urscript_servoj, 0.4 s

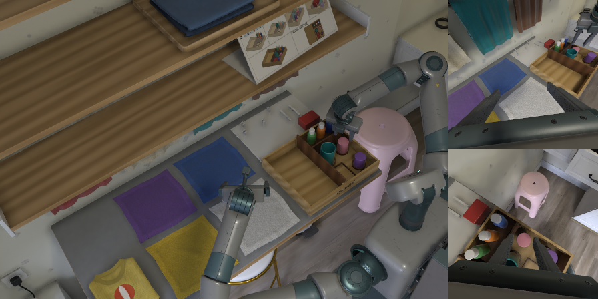R joints 128 40 -110 123 -75 96 -32, 501 -253 105, 13 -30 -94, -95 -31 -3, 53. L joints 106 69 -67 126 -77 72 -161, 532 244 230, 51 -50 -70, -70 -71 0, 128. Torso joints 548. Base. Camera -200 830 1588, 52 -36 -78, -66 -75 -8
servoj([2.2280, 0.7014, -1.9129, 2.1441, -1.3050, 1.6717, -0.5587]) # right
rq_move(150) # right
servoj([1.8425, 1.2001, -1.1660, 2.1910, -1.3360, 1.2651, -2.8091]) # left
rq_move(0) # left
set_torso([0.548])
set_base([0.000, 0.000, 0.0000])

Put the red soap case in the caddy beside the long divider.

servoj([2.2982, 0.7563, -1.8818, 2.1018, -1.3009, 1.6290, -0.4627]) # right
rq_move(140) # right
